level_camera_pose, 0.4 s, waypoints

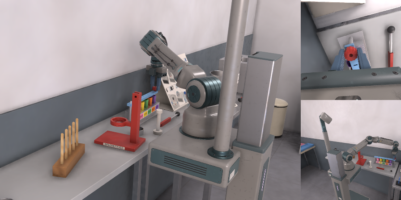R 65 569 2068, 1 100 0, 79 -1 -62, 29. Base. Camera 701, 2 30 95, 100 -7 0
R516642767501600500579499438029 B500500500

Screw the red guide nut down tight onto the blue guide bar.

R516642767501600501541500409025
